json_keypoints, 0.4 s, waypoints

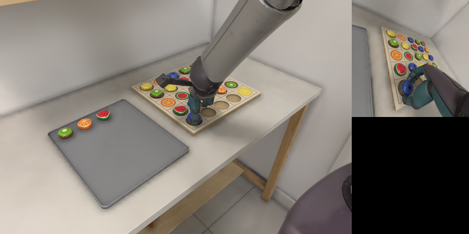R 526 59 786, 0 0 -100, 82 -57 0, 38, tips 15 18 124, 24 71 125, 6 71 125, -10 43 56, -22 42 51. Camera 53 424 1256, 66 -41 -62, -53 -85 0
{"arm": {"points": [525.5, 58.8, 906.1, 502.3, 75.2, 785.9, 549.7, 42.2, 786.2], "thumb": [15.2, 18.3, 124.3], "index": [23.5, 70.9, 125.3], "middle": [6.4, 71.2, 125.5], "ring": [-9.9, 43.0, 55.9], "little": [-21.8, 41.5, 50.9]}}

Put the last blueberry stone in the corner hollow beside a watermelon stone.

{"arm": {"points": [526.1, 58.6, 902.4, 509.0, 70.8, 782.3, 544.2, 46.2, 782.5], "thumb": [15.5, 29.0, 122.9], "index": [22.8, 65.2, 124.3], "middle": [6.4, 66.3, 124.2], "ring": [-10.0, 43.3, 55.8], "little": [-21.1, 40.7, 51.6]}}
